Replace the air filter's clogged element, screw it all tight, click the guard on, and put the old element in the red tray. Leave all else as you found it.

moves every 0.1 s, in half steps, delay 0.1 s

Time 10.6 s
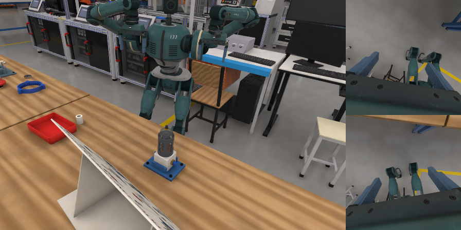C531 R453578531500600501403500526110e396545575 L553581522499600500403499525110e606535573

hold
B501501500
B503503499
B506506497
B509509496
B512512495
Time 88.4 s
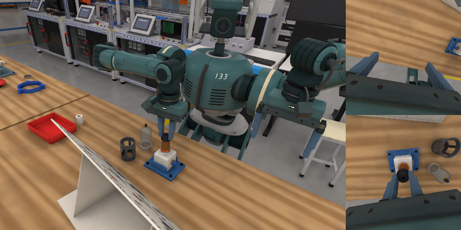C531 R501606391500600499407500536025e446560441 L571581356499600500417499556110e639535387

R502492504500390500500
R502492504500402502500
R502492504500418502500
R500498502502448500500
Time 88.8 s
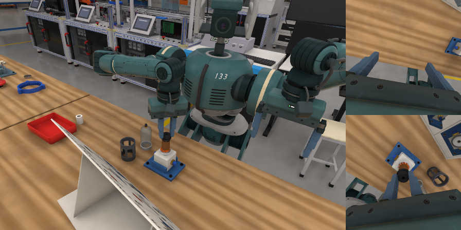C531 R501606392500600499407499463024e445564440 L571580356499600500417499556110e639535387

R500500502502478500500
hold
hold
R502478502500508500500e504482502
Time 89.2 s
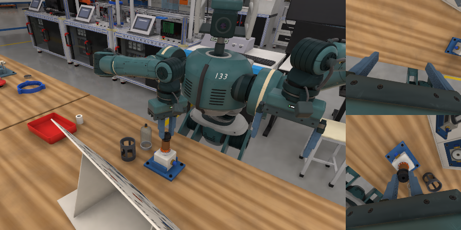C531 R501606392500600499414500449024e445565440 L571581356499600500417499556110e639535387

R508458501500520500500e510468501
R537454493500534500500
R568468481500546500500
R590492476500552500500
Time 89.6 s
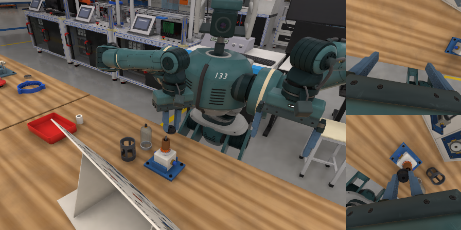C531 R509597390500600500404500471024e452558436 L571581356499600500417499556110e639535387

R594518475500554498500
R584548478500558498500
R567574483500562498500
R547592487498560498500
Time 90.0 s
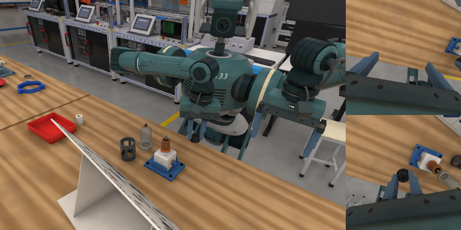C531 R527607385500600501401499514024e466559427 L572581356499600500417499556110e639535387

R531600490498556498500
R516600495500550498500e509534487
R508594499500544500500
R504574500498528500500
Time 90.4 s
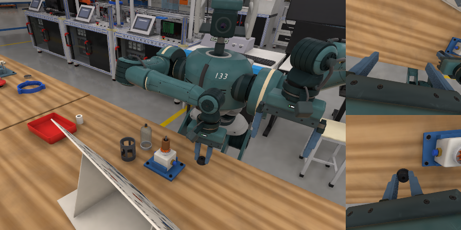C531 R532628384500600500414500550024e469566423 L572581356499600500417499556110e639535387

R502554500498512500500
R500536500500504498500
R500524500
R498512500
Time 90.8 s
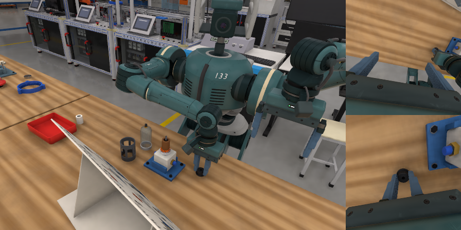C531 R532637384501600500417501555024e469571423 L571581356499600500417499556110e639535387

hold
hold
R500502500500500500524
hold
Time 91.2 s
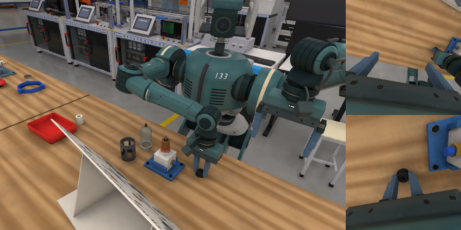C531 R532637384500600500417501555029e469571423 L572581356499600500417499556110e639535387

hold
hold
hold
hold
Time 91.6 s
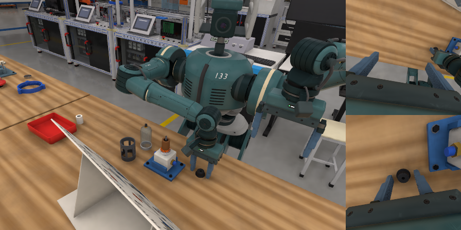C531 R532638384501600500417501555048e469571423 L571581356499600500417499556110e639535387

R500488500
R498470500
R498446500
R496424500
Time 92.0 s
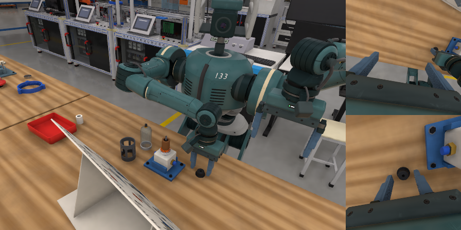C531 R532631384501600500417501555048e468568423 L571581356499600500417499556110e639535387

R490410501500500502500
R484404505
R471404508
R455410513
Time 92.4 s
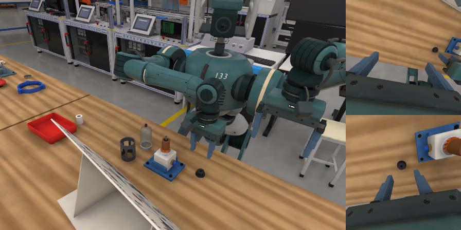C531 R529613384500600499417500555048e467561426 L572581356499600500417499556110e639535387

R437426517
R420450520
R410476524
R406504525
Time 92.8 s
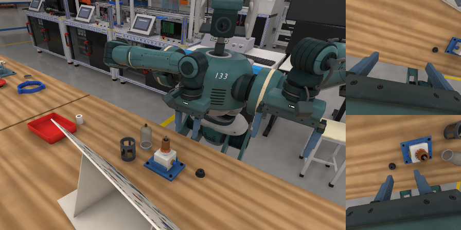C531 R514599388500600499417501555048e458554433 L572581356499600500417499556110e639535387

R426534519
R461564509e466528520
R488572503
R498556502
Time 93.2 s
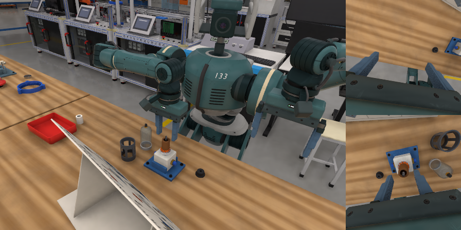C531 R501610392500600500417500555048e445561441 L572581356499600500417499556110e639535387

R500534500
hold
hold
R500500500500500500460
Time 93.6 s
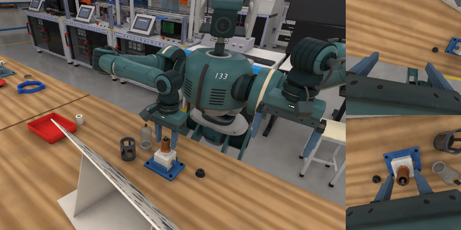C531 R501614392500600500417500555048e445563441 L571581356499600500417499556110e639535387

R500500500500500500460
R500500500500500500460
R500500500500500500462
hold
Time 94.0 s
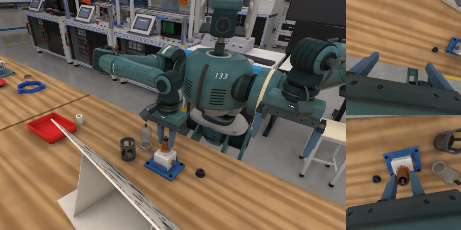C531 R501615392500600500417500555027e445563441 L571581356499600500417499556110e639535387

hold
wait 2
R500480500
R500456500
R500432500
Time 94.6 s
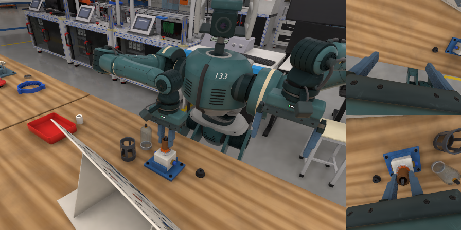C531 R501613392500600500417500555026e445562441 L571581356499600500417499556110e639535387

R494420504
R465432519
R431456535
R414478546e447498570
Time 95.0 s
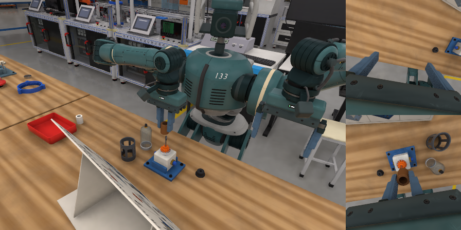C531 R496597395500600499417501555026e441556448 L572581356499600500417499556110e639535387

R410494550
R410504550
R408512548
R412524546
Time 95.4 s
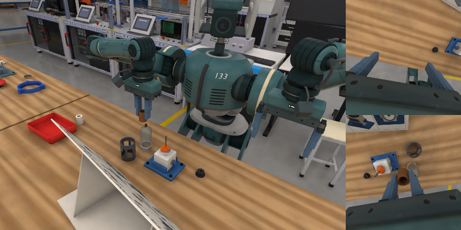C531 R476596406501600499417501555026e430559465 L572581356499600500417499556110e639535387

R417538544
R425554539e473534570
R435568533e477536569
R450582526e484538553
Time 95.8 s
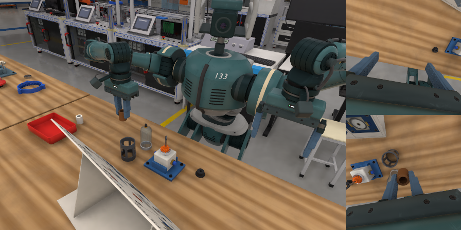C531 R459606415501600500417501555026e423567481 L571581356499600500417499556110e639535387

R465590519
R477592510
R488586505
R496570502
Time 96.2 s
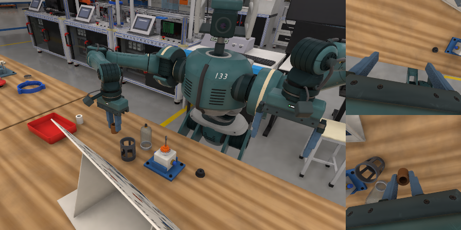C531 R452625419500600500417500555026e422576487 L571580356499600500417499556110e639535387

R500550502
R500534500
R500522500
R500512500
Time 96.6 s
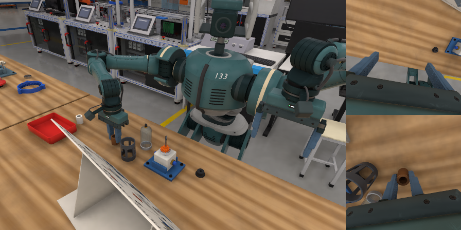C531 R452635419500600500417500555026e421580487 L571581356499600500417499556110e639535387

hold
hold
R500500500
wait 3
R500500500500500500522
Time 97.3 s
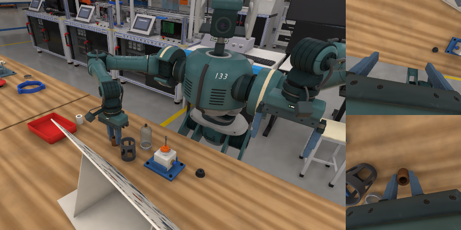C531 R452636419500600500417500555026e421580487 L572581356499600500417499556110e639535387

hold
hold
hold
hold
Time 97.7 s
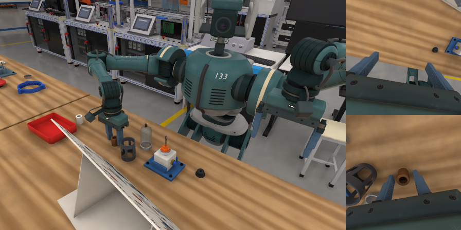C531 R452636419500600500417500555048e421580487 L571581356499600500417499556110e639535387

R500484500
R498466500
R481452513500504500500
R460446531500506500500
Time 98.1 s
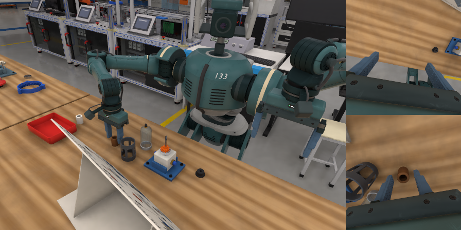C531 R451631419500600500417500555048e421578489 L572581356499600500417499556110e639535387

R438456548500508500500
R424474559500508500500
R415486564500510500500
R413490564500510500500
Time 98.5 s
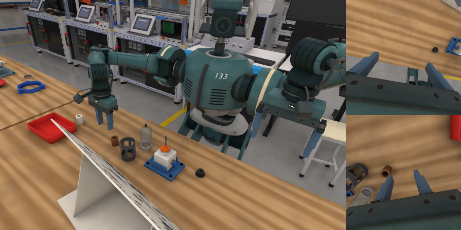C531 R439623428500600500420500560048e422577501 L572581356499600500417499556110e639535387

R413492564500508500500
R413494564502508502500
R415494562502508502500
R420494558500508500500
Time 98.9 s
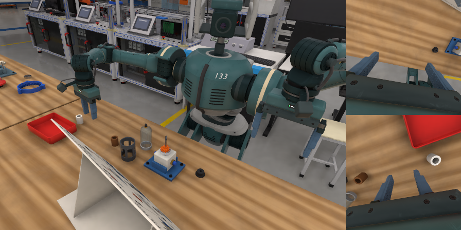C531 R418621444500600500424500566048e426579519 L571581356499600500417499556110e639535387

R436496548500506500500
R456496533502506502500
R475498518
hold
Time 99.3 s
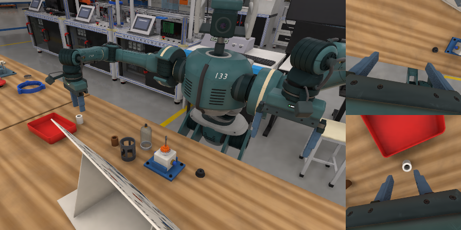C531 R406620454500600500428500569048e427580524 L571581356499600500417499556110e639535387

R498500500500500500500
hold
R500502500
R500514500
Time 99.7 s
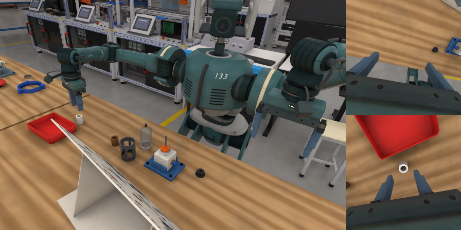C531 R405620454500600500428500569048e427580524 L571581356499600500417499556110e639535387

R500532500
R500548500
R500560500
R500556500
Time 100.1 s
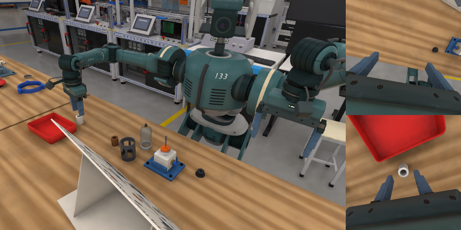C531 R405630454500600500428500569048e428581525 L572581356499600500417499556110e639535387

R500542500
R500522500
hold
hold
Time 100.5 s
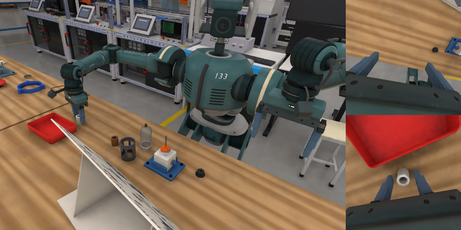C531 R405636454500600500428500569048e428582525 L571581356499600500417499556110e639535387

R500500500500500500460
R500500500500500500460
R500500500500500500460
R500500500500500500466
hold
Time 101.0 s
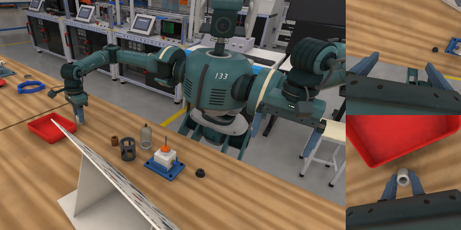C531 R405636454500600500428500569026e428582525 L571581356499600500417499556110e639535387

hold
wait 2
R500480500
R506458496
R532450480
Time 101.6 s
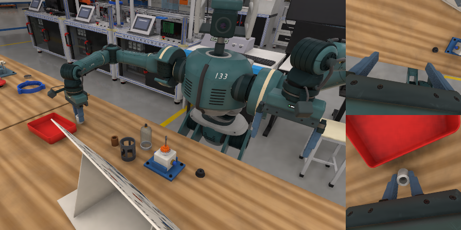C531 R405633454500600500428500569025e428581525 L571581356499600500417499556110e639535387

R559452464e490486477 Le500500500
R576458453e486484467
R582462448e485484457
R586470446
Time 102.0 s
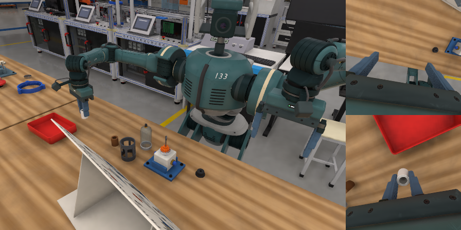C531 R418623446499600500428500569025e425578518 L572580356499600500417499556110e639535387

R586470444
R588470444
R588472446
R586472446
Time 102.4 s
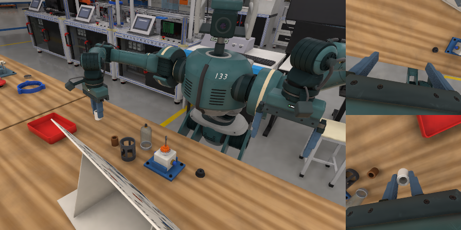C531 R437616433499600500428499569025e422575503 L571580356499600500417499556110e639535387

R586472444e498472416
R588474444e504468412
R588474446e510470411
R586474444e517474409
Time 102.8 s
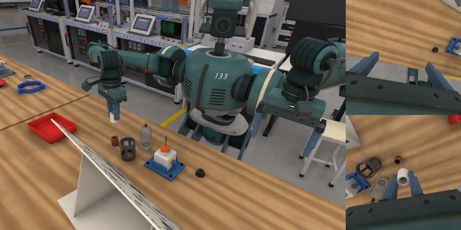C531 R456610421499600500428499569025e423568484 L572580356499600500417499556110e639535387

R586474444e525472408
R586474444e533470410
R588474444e541470411
R588474444e546474413
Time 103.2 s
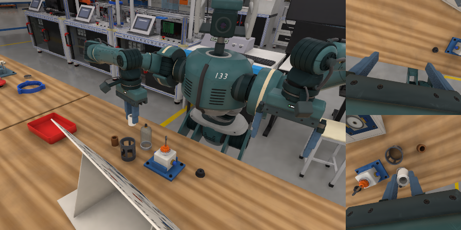C531 R475604409499600500428499569025e430562463 L571581356499600500417499556110e639535387

R586474446e552472420
R582474448
R576476451
R561482460
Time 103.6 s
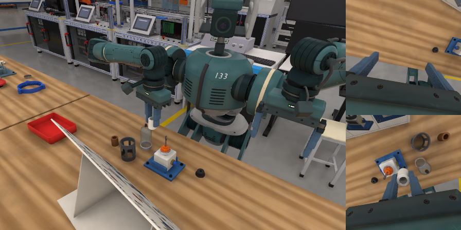C531 R494599397499600500428499569025e443556446 L572580356499600500417499556110e639535387

R542488473
R521494487
hold
hold
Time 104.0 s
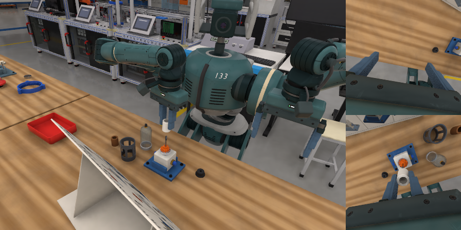C531 R502596392500600500428500569025e447555442 L572581356499600500417499556110e639535387

hold
hold
R498518500
R498538498
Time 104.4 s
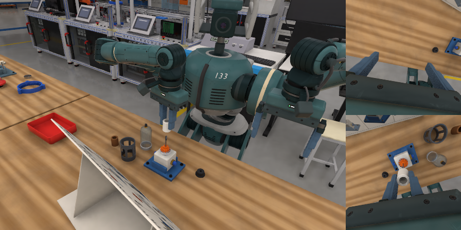C531 R501598392500600500428500569025e447556442 L572581356499600500417499556110e639535387

R498554500
R500558500
R500550500500500498500
R500538500
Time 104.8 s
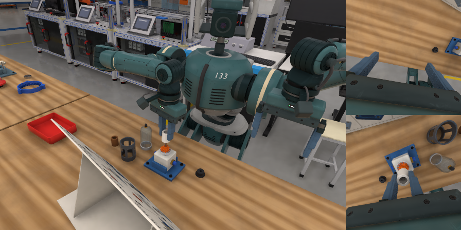C531 R501609392500600500428500569025e445562441 L571581356499600500417499556110e639535387

R500526500
R500518500
R500516500
R500514500e498502502
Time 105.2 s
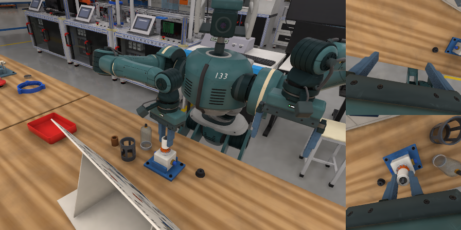C531 R501614392500600500428500569025e444564441 L572581356499600500417499556110e639535387

R500508500e500496502
hold
hold
R500500500
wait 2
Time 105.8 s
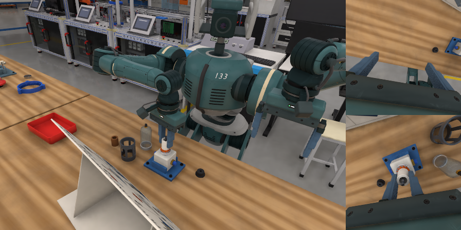C531 R501614392500600500428500569025e445563441 L571581356499600500417499556110e639535387

hold
R500500500500500500523
hold
hold
hold
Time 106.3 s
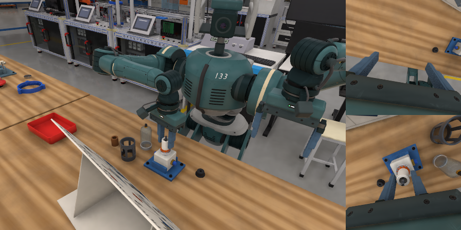C531 R501615392500600500428500569039e445563441 L571581356499600500417499556110e639535387

hold
hold
R500494500
R500480500500498500500
R502460500500496500500
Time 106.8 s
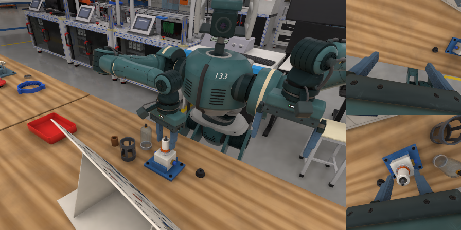C531 R501614392500600500428500569048e445562441 L571581356499600500417499556110e639535387

R510440505500494500500
R527444512500492500500
R558482524500492500500
R580520534500492500500
